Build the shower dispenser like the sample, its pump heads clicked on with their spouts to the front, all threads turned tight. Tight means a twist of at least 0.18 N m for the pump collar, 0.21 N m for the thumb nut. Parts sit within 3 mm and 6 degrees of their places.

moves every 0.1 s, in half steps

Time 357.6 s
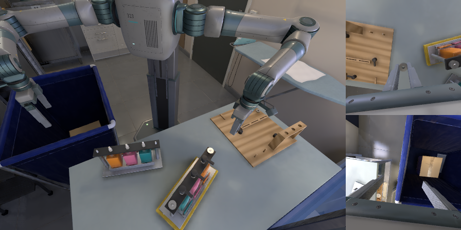C548 R350644372500600500454500589128e311567447 L573649355500600500429500430025e628561413

L368434459500492500500
Re499500497 L365438462500492500500e441490373
L361450467499492502500
L358462470497492501500
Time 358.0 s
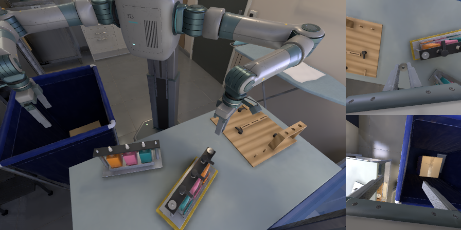C548 R350644372500600500454500589128e311567447 L549638347500600501433500426025e620561394

L354482477498492499500
L351500485500492500500
L348514490499492502500
L348520494499492502500
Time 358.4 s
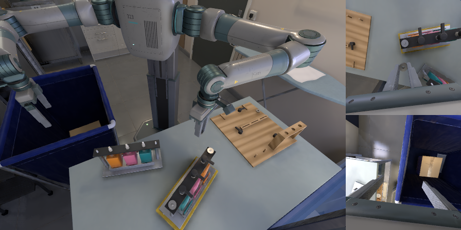C548 R350644373500600500454500589128e311567447 L529637344501600500436501424025e605559373

L349524499499492502500
L349524499499492502500e370508396
L349524499499492502500
L353522498499492502500
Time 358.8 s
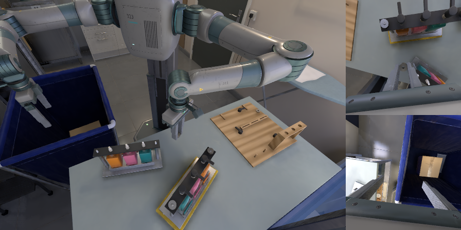C548 R350644373500600500454500589128e311567448 L502641342500600500440501420025e585561356

L374520501499494502500
L401516501499494502500
L441508502
L472504501
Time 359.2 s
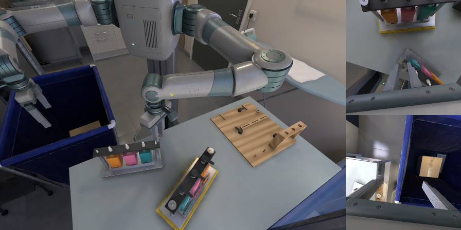C548 R350644373500600500454500589128e311566448 L484644342500600500442500418025e569563347

L491500501
hold
hold
hold
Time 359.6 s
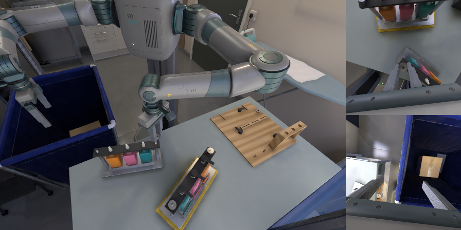C548 R350644373500600500454500589128e311566448 L483644342500600500443500418025e567563347

hold
hold
L503498503
L506498502
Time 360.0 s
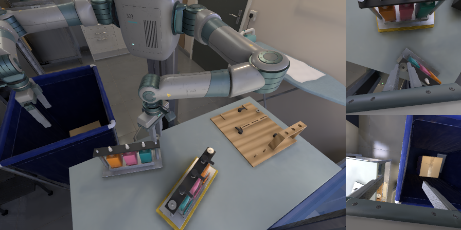C548 R350644373500600500454500589128e311566448 L483644342500600500443500418025e567563347

hold
hold
hold
hold
L496518507
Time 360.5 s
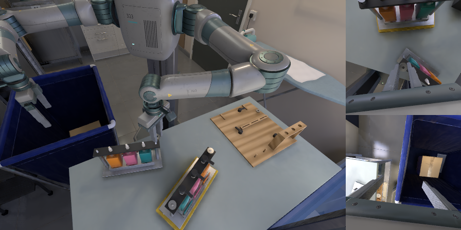C548 R350644373500600500454500589128e311566448 L484644342500600500443500418025e568563347

L490536511
L486552512
L486554510
L491546508498500499500e483522494
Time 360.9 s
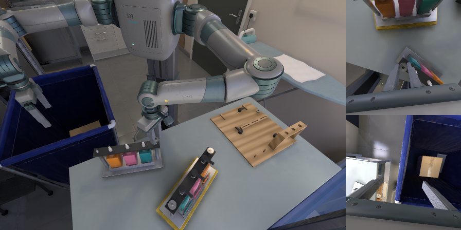C548 R350644373500600500454500589128e311566448 L481652343500600500443500418025e565568346

L496534505
L499520504
hold
hold
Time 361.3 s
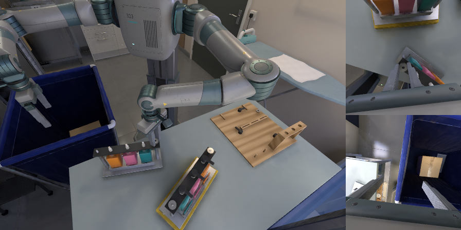C548 R350644373500600500454500589128e311566448 L481656344500600500443500418025e564569346

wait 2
L502504501
L501508503500504500500
L501508503500518500500
L501504503500542500500
